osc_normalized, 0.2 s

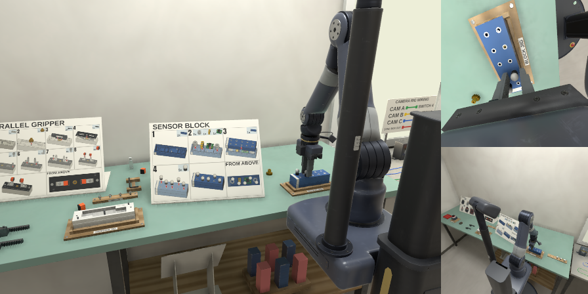R 364 -20 74, -1 0 -100, -100 -1 1, 24. Base. Camera -606 602 586, 90 -26 -35, -27 -96 -1

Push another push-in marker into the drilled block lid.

[0.006, -0.017, 0.070, 0.000, 0.000, 0.000, 0.46, 0.000, 0.000, 0.000]
